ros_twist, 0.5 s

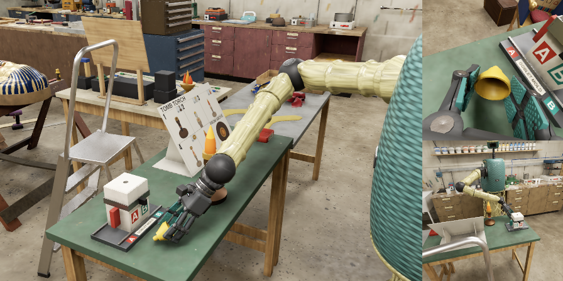R 697 43 50, 47 47 -75, 71 -70 0, 53. Camera 218 790 733, 39 -83 -41, -90 -43 1

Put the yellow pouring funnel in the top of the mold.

twist: {linear: {x: 0.053, y: -0.004, z: 0.166}, angular: {x: -0.38, y: 0.35, z: 0.16}}
gripper: {position: 0.043}
